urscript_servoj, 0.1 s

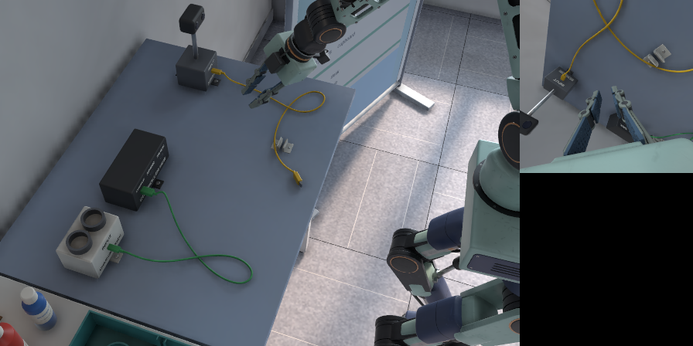R joints 56 37 45 114 -62 15 -19, 593 -146 111, 52 0 -85, -68 61 -41, 25. Torso joints 332. Base. Camera 316 782 1077, 17 -59 -79, -96 -28 0
servoj([0.9741, 0.6454, 0.7916, 1.9924, -1.0743, 0.2570, -0.3342])
rq_move(209)
set_torso([0.332])
set_base([0.000, 0.000, 0.0000])

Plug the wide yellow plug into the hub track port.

servoj([1.1600, 0.7725, 1.0251, 1.9621, -0.9265, 0.4255, -0.6736])
set_base([0.000, 0.000, 0.0002])
